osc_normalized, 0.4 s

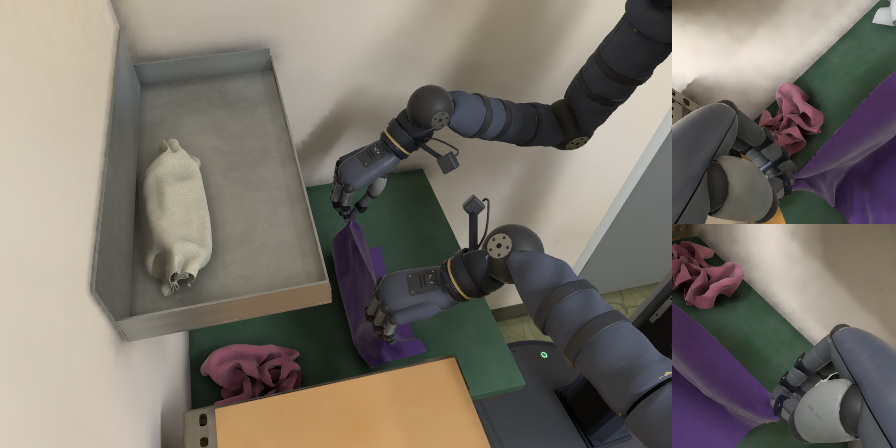R 517 -271 146, 16 2 -99, 98 11 16, 0, tips 17 50 121, 16 58 126, 4 52 124, -13 49 122, -27 51 109. L 529 -58 145, 15 -4 -99, -95 26 -16, 0, tips 13 -49 120, 17 -59 126, 4 -54 125, -12 -50 122, -28 -52 110. Camera 713 286 818, -18 -62 -76, -96 28 -1

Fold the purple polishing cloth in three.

[-0.164, -0.007, -0.075, 0.003, -0.038, 0.000, 1.00, 0.000, 0.000, 0.000, 0.000, 0.000, 0.000, 0.000, 0.000, 0.000, 0.000, 0.000, 0.000, 0.000, 0.000, 0.000, -0.162, 0.007, -0.073, -0.011, -0.035, -0.007, 1.00, 0.000, 0.000, 0.000, 0.000, 0.000, 0.000, 0.000, 0.000, 0.000, 0.000, 0.000, 0.000, 0.000, 0.000, 0.000]
